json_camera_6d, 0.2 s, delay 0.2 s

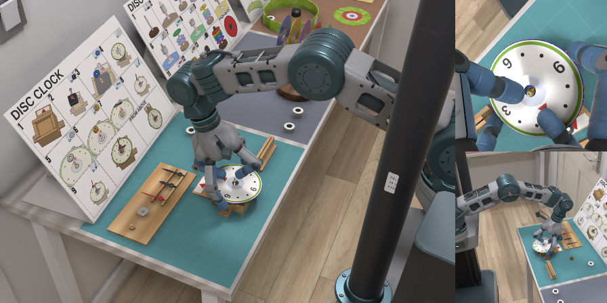R 15 68 1209, 35 78 52, -85 3 53, 26, tips 0 -22 127, 67 0 158, 0 23 127, -67 0 158. Base. Camera 920, -1 -73 -68
{"arm": {"position": [0.015, 0.068, 1.209], "rotation": [-0.398, 0.626, -0.671, -0.848, 0.027, 0.529], "gripper": 0.026, "thumb": [0.000, -0.022, 0.127], "index": [0.067, 0.000, 0.158], "middle": [0.000, 0.023, 0.127], "ring": [-0.067, 0.000, 0.158]}, "base": [0.000, 0.000, 0.000]}

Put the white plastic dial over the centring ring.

{"arm": {"position": [0.014, 0.073, 1.214], "rotation": [-0.398, 0.626, -0.671, -0.848, 0.027, 0.529], "gripper": 0.026, "thumb": [0.000, -0.022, 0.127], "index": [0.062, 0.000, 0.158], "middle": [0.000, 0.023, 0.127], "ring": [-0.061, 0.000, 0.158]}, "base": [0.000, 0.000, 0.000]}
